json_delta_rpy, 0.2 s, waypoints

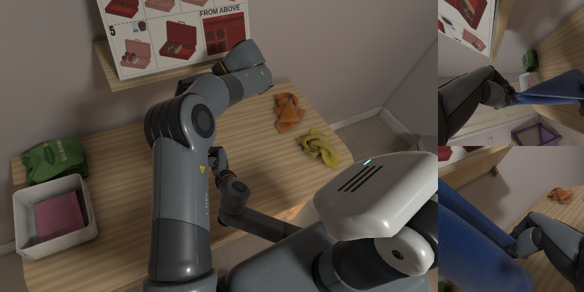R 538 -32 955, 76 50 -41, 54 -84 -2, 0, tips 16 36 125, 24 52 125, 6 52 126, -13 48 121. L 550 10 1153, -45 55 -71, -78 -63 0, 0, tips 16 -45 123, 24 -55 126, 6 -51 125, -13 -47 121. Base. Camera 66 227 1757, 48 -34 -81, -46 -88 10

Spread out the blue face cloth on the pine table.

{"right": {"position": {"x": -0.1, "y": 0.1, "z": 0.1}, "thumb": {"thumb_x": 6.0, "thumb_y": 40.0, "thumb_z": -21.0}, "index": {"index_x": -2.0, "index_y": -25.0, "index_z": -12.0}, "middle": {"middle_x": 0.0, "middle_y": -14.4, "middle_z": -7.8}, "ring": {"ring_x": 0.4, "ring_y": 0.7, "ring_z": -0.1}}, "left": {"position": {"x": -0.4, "y": 0.3, "z": 0.3}, "rotation": {"roll": 0.0, "pitch": 0.0, "yaw": 0.1}, "thumb": {"thumb_x": 6.1, "thumb_y": -35.5, "thumb_z": -20.4}, "index": {"index_x": -2.2, "index_y": 26.9, "index_z": -12.7}, "middle": {"middle_x": 0.0, "middle_y": 11.7, "middle_z": -6.6}, "ring": {"ring_x": -0.5, "ring_y": 0.1, "ring_z": 0.0}}}
